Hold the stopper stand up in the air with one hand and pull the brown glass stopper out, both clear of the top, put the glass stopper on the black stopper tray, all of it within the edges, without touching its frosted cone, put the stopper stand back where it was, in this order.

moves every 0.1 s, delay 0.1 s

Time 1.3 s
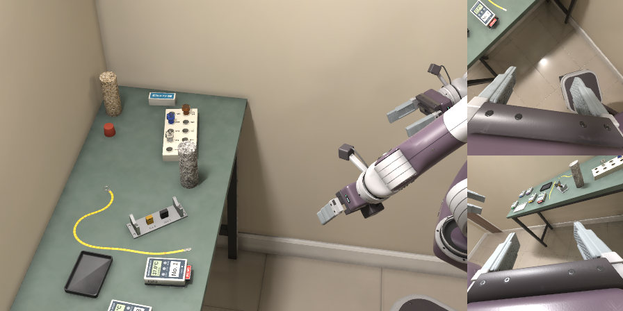C546 R604788561411528463475538589094e658703579 L558775481470590531586511549094e629681473

hold
B504502500
B513506500
B526513499
B538519499
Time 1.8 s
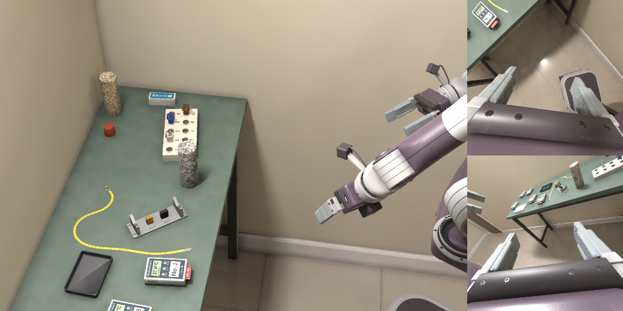C546 R602788562411528463475537589094e656703580 L555774482470590531586512549094e626681473

B547523499
B553526499
L500500500 B555527499
B554526499
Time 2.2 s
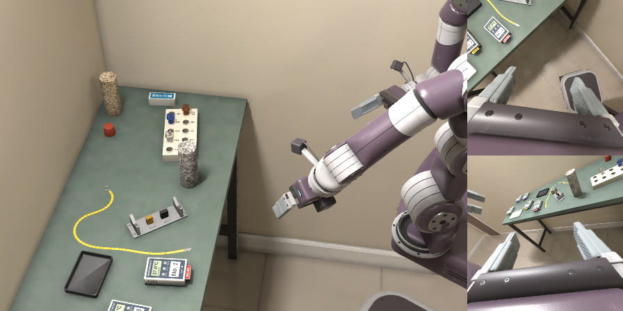C546 R574788567411528464475538589094e629703584 L528775487471590531587511549094e599681478

B549524499
B541520499
B530515499
R505498499 B518509500
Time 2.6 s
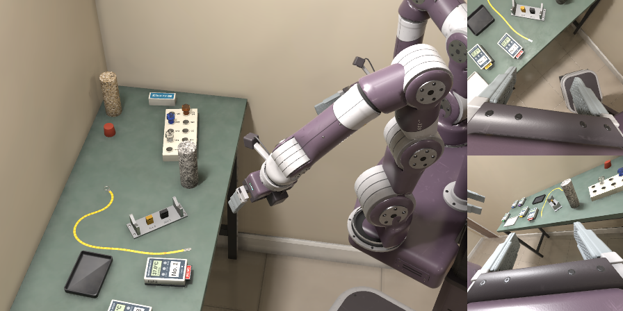C546 R554788570411529464476538589094e610703587 L508776490471590531587511549094e580681481

hold
hold
hold
hold
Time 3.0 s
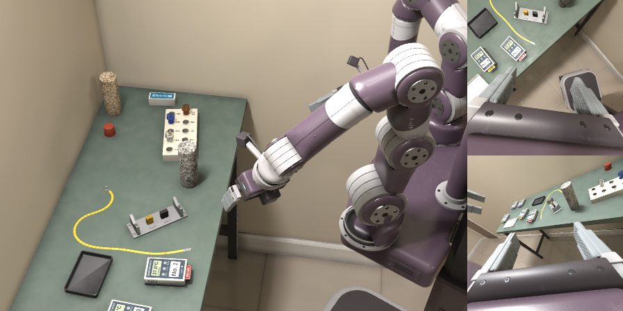C546 R554788570411528464475537589094e609703588 L508775490470590532587511549094e578681482

hold
hold
R500499500
hold
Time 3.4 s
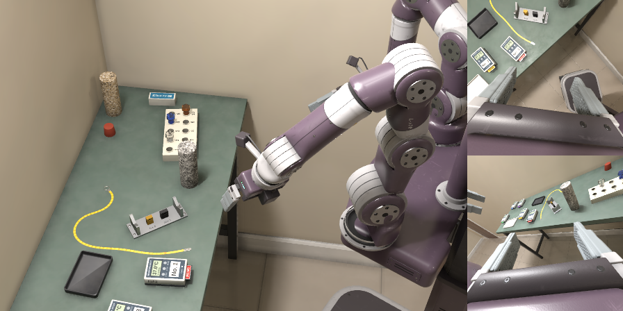C546 R554788570411528464476538589094e608703588 L507775490471590531587511549094e578681482

hold
hold
R479505508493507498460
R458510516486514495460
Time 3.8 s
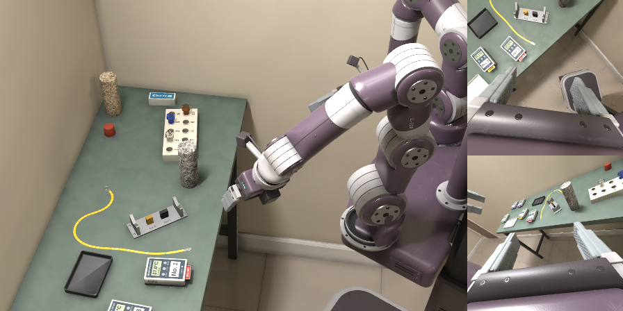C546 R551789572410528466479541589073e606704588 L507775490471590531587511549094e578681482

R450514520483517494460
R451514521484518494460
R452515521484518494460
R452515521484518494486
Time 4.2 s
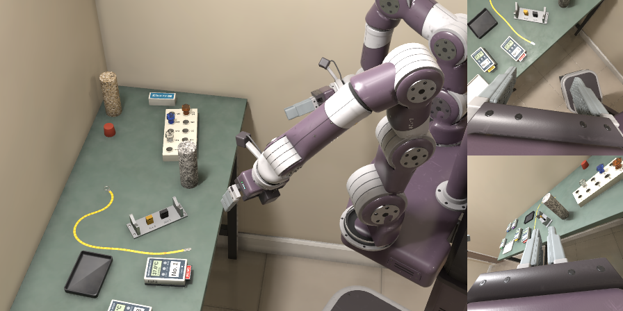C546 R530795580406530481504562578000e592710586 L507775490471590531587511549094e578681482

R453516521483518494500
R454517521483518493500
R454517521484518493500
R454517521484518493500
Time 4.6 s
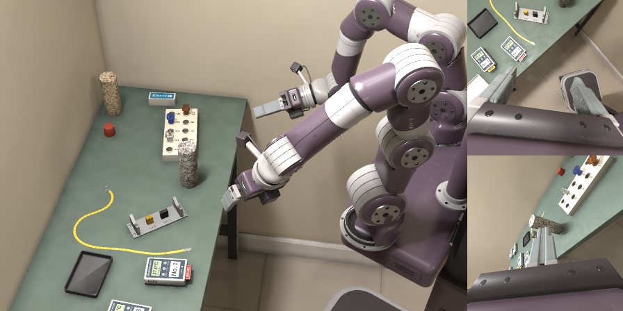C546 R512801589406534494524576560000e583715584 L507775490471590531587511549094e578681482

R455518520484518494500
R456519520484517494500
R456520521484517494500
R456520521484517493500
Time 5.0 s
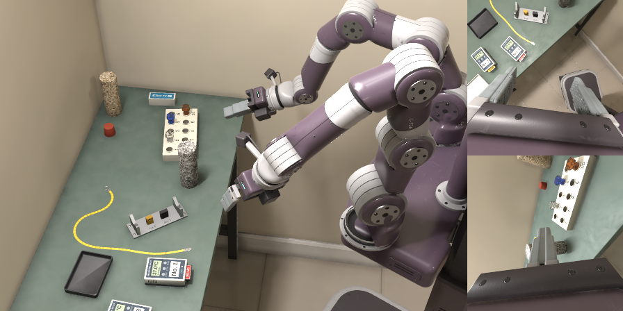C546 R489811599410544508544585529000e570724582 L507775490471590531587511549094e578681482

R457521520484518493500
R458521519484518494500
R459522520485517494500
R462520518486516494500
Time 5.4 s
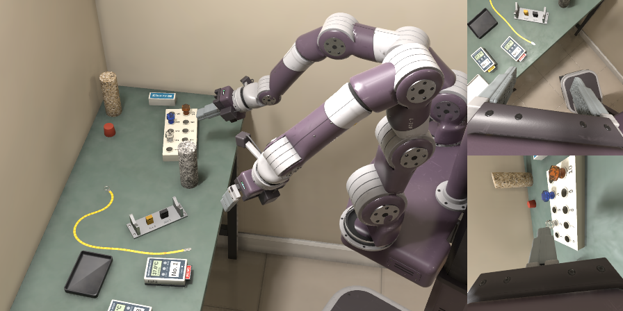C546 R470821608418555517555583497000e561737582 L507775490471590531587511549094e578681482

R477512511491510496500
R493503505
R501498502
R502498501500501501500
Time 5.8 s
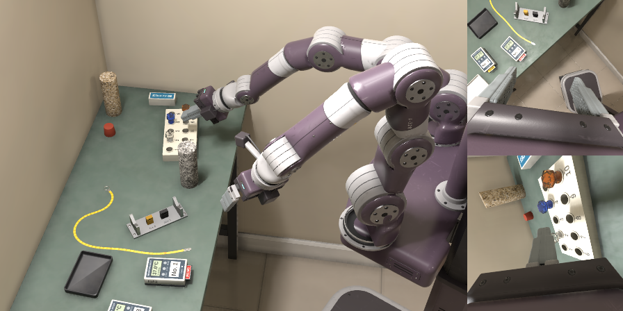C546 R464824610422559520557581486000e558743582 L507775490471590532587511549094e578681482

hold
hold
R491509501
R482518501
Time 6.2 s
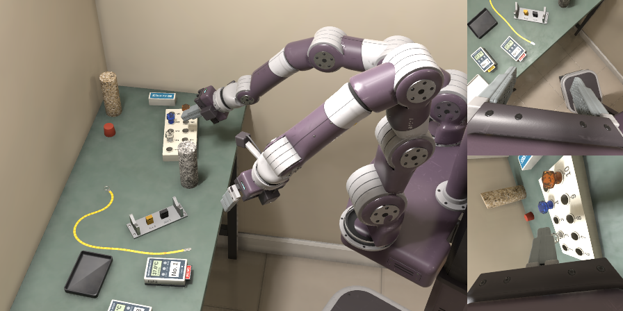C546 R464824611422559520557581485000e558743582 L507775490471590531587511549094e578681482

R482526502
R488529502
R495524502
R500516501
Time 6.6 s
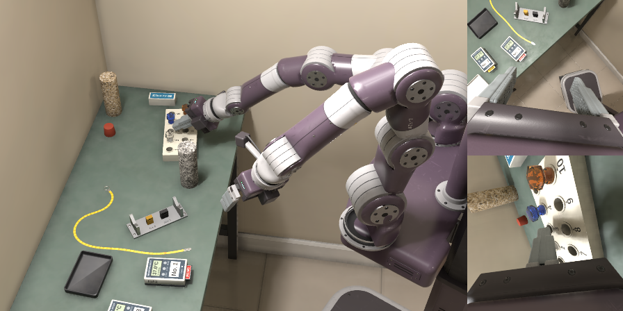C546 R457837612422559520557581485000e554761582 L507775490471590531587511549094e578681482

R504507500
R508502499
R519502499
R531502498
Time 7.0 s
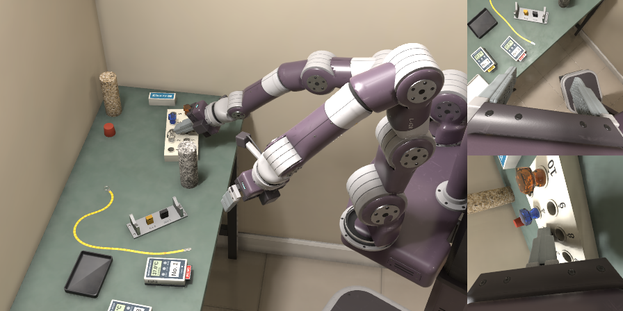C546 R458838612421558520556581486000e555762582 L507775490471590532587511549094e578681482

R537502498
R537502498
R536502498499499498500
R537502498
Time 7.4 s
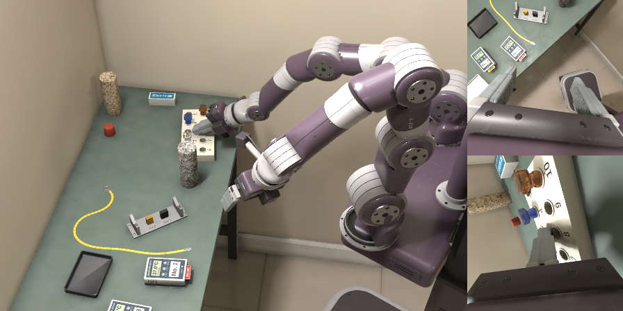C546 R475838610421558520556582486000e559749584 L507775490471590532587511549094e578681482

R537502499
R537502498
R537503498
R535503498e506488506 Le501500500
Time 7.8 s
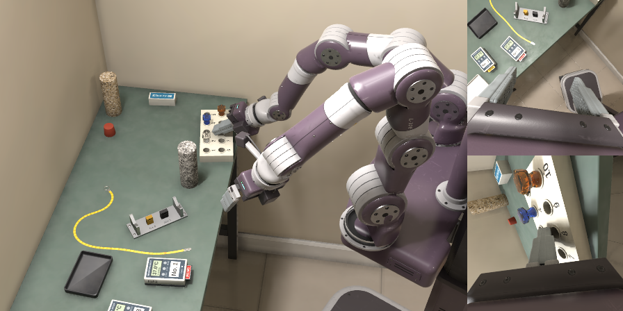C546 R488838610421558520556582486000e563744585 L507775490471590532587511549094e578681482

R524503498
R511502499500500499500
R504495500500500502500
R505487501501500505500
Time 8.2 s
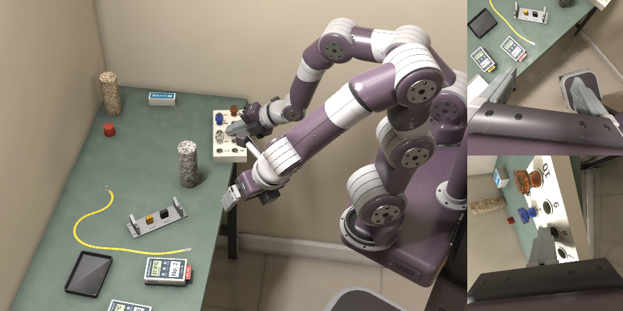C546 R496837609421557520556582486000e565740587 L507775490471590532587511549094e578681482

R513485504502500510500
R523491506503500514500
R530497508504500516500
R533500509504500516500
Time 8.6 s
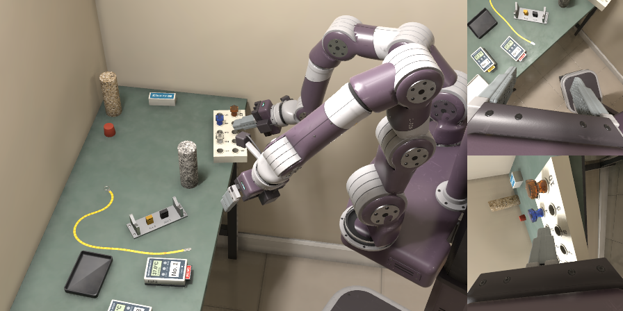C546 R503833611413544522542590489000e568740589 L507775490471590532587511549094e578681482

R533501508504500517500
R529503507504500517500
R518510505504499516500
R508516502504499515540
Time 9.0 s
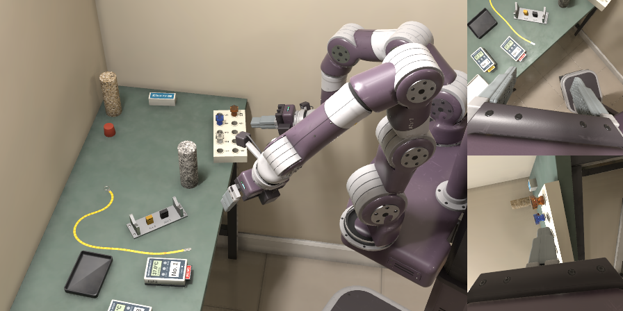C546 R515835615405519524518598496000e573756598 L507775490471590532587511549094e578681482

R501519500503500515540
R500519500503500514537
R500512500502500509500
hold
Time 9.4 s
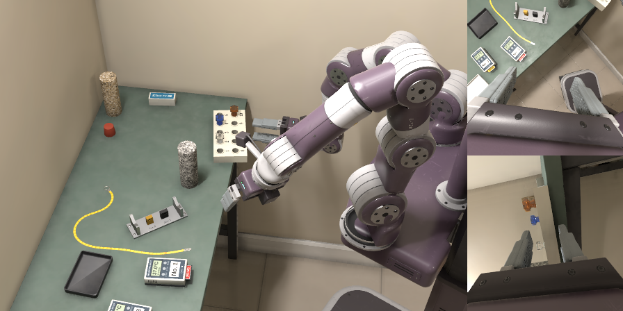C546 R515842615403501524501600500046e574771599 L507775490471590531587511549094e578681482

hold
R502500499
R501500499
hold
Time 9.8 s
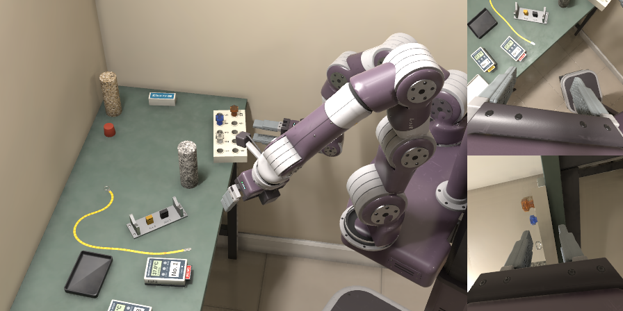C546 R515842615403500524500600500046e575774599 L507775490471590531587511549094e578681482

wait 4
R502498500
hold
hold
hold
